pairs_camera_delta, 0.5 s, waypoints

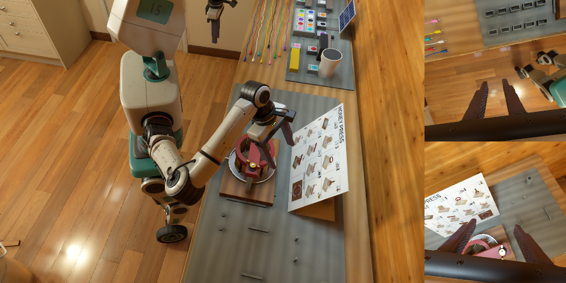R 219 38 927, 41 63 66, -65 71 -26, 90. L 17 -509 1429, 0 58 81, -27 79 -56, 34. Base. Camera 1178, 0 -59 -81

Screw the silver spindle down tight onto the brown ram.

R: position x=+8 y=+58 z=+8 rotation rx=-1.3 ry=+1.8 rz=-1.2 | L: position x=+0 y=+0 z=+0 rotation rx=+0.1 ry=+0.0 rz=+0.0
